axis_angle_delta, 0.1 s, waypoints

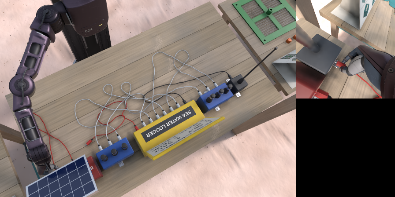R 596 -459 43, 26 41 -87, -1 -91 -42, 3, tips 13 28 104, 16 49 106, 6 38 52, -9 36 47, -18 35 42. Base. Camera 810 -175 1231, -24 20 -95, 50 86 6

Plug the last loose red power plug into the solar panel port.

position: 0.1 0.0 0.1; rotation: 0.07 -0.99 0.14 0.3; gripper: 0.0; thumb: 0.4 2.1 -0.9; index: 0.2 -2.5 -1.3; middle: 0.0 -0.1 0.1; ring: 0.0 0.0 0.0; little: 0.1 -0.1 0.1
base: 0.0 0.0 0.0
